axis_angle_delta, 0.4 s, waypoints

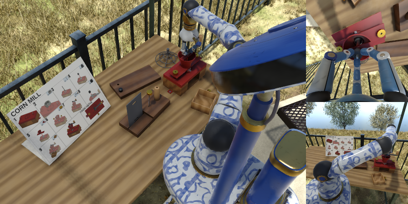R 497 -406 214, 1 -5 -100, 80 60 -3, 20, tips 0 -17 146, 16 9 145, -16 9 146. Base. Camera -157 588 1233, 42 -47 -77, -74 -67 0

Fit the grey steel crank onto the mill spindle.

position: 0.2 0.2 2.7; rotation: -0.28 0.16 0.95 0.3; gripper: 2.6; thumb: 0.0 -0.4 -0.1; index: 0.3 0.2 0.0; middle: -0.4 0.2 0.0
base: 0.0 0.0 0.0
